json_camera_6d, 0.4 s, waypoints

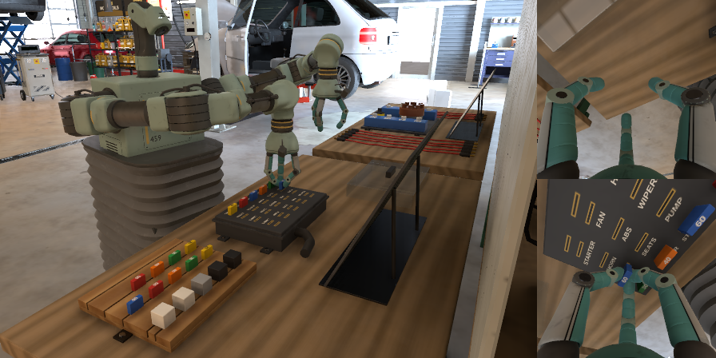R 38 9 1146, 1 94 34, -85 -17 49, 3, tips 0 -12 144, 6 7 143, -4 7 143. L 189 -180 1341, 1 94 34, -49 30 -82, 71, tips 0 43 146, 37 -22 146, -37 -22 146. Base. Camera 1334, -1 -94 -34
{"right": {"position": [0.038, 0.009, 1.146], "rotation": [-0.519, 0.294, -0.802, -0.855, -0.171, 0.490], "gripper": 0.003, "thumb": [0.000, -0.012, 0.144], "index": [0.006, 0.007, 0.143], "middle": [-0.004, 0.007, 0.143]}, "left": {"position": [0.189, -0.180, 1.341], "rotation": [0.870, 0.164, -0.465, -0.493, 0.301, -0.817], "gripper": 0.071, "thumb": [0.000, 0.043, 0.146], "index": [0.037, -0.022, 0.146], "middle": [-0.037, -0.022, 0.146]}, "base": [0.000, 0.000, 0.000]}

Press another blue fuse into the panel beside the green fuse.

{"right": {"position": [0.038, 0.022, 1.151], "rotation": [-0.518, 0.292, -0.804, -0.856, -0.173, 0.488], "gripper": 0.045, "thumb": [0.000, 0.024, 0.117], "index": [-0.029, -0.017, 0.102], "middle": [0.031, -0.018, 0.101]}, "left": {"position": [0.189, -0.179, 1.341], "rotation": [0.864, 0.167, -0.475, -0.503, 0.303, -0.809], "gripper": 0.071, "thumb": [0.000, 0.043, 0.147], "index": [0.038, -0.022, 0.146], "middle": [-0.038, -0.022, 0.146]}, "base": [0.000, 0.000, 0.000]}
